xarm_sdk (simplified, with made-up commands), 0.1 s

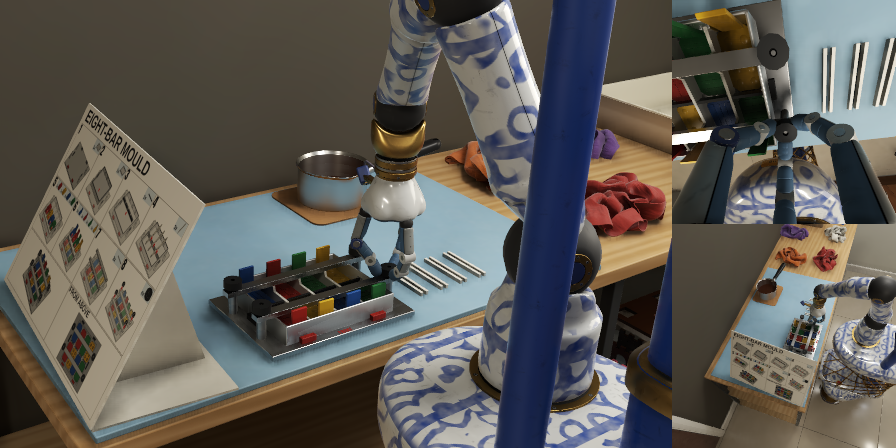R 358 -3 73, 0 -1 -100, -62 -79 0, 18, tips 0 -17 146, 20 6 147, -11 8 145. Base. Camera -594 789 701, 74 -54 -41, -57 -82 4
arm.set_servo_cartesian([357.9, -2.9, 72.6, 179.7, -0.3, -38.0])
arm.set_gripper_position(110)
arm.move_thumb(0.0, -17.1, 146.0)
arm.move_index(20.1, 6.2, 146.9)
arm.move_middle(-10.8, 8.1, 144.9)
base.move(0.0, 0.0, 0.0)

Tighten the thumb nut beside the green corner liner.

arm.set_servo_cartesian([361.1, -2.5, 73.4, 179.7, -0.2, -46.6])
arm.set_gripper_position(21)
arm.move_thumb(0.0, 8.7, 131.0)
arm.move_index(-12.7, -11.7, 123.9)
arm.move_middle(10.6, -12.5, 125.4)
base.move(0.0, -0.2, 0.0)
